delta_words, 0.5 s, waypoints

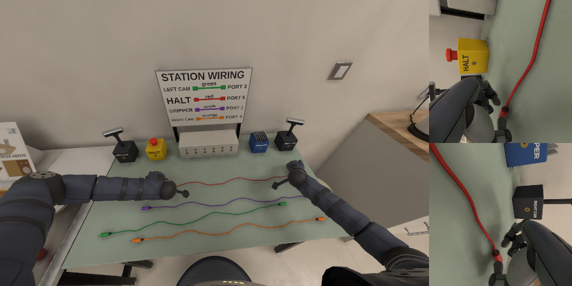R 437 652 411, 67 74 6, -9 0 100, 15, tips 17 26 106, 17 68 108, 6 44 75, -10 40 66, -21 39 60. L -307 651 340, -67 74 -7, 10 0 -99, 11, tips 17 -28 106, 18 -65 107, 6 -43 74, -10 -40 66, -21 -39 59. Base. Camera 661, 0 71 70, 100 0 0

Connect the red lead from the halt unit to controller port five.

R down 10 tipaway 0 close 2t501501501i501499501m500500500r500500500l500500501 L down 10 near 1 tipaway 0 open 3t500501501i499498501m500499501r500500501l500500501 B500500500
